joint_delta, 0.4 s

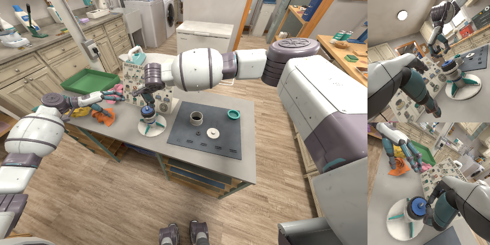R joints 102 23 -101 102 52 -58 63, 688 134 203, 0 0 -100, 86 50 0, 5, tips 24 39 133, 27 73 136, 9 55 85. L joints 40 46 -14 79 117 -69 -75, 717 345 174, 22 -55 -80, -31 74 -60, 119, tips 21 14 152, 30 -130 154, 6 -130 154. Torso joints 532. Base. Head -6 52. Camera 149 -7 701, 61 -7 -79, -11 -99 0

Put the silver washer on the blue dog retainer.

R490480501484489498507496t501504498i500498499m500500500 L499500500500500500500500t500500500i500500500m500500500 B500500500
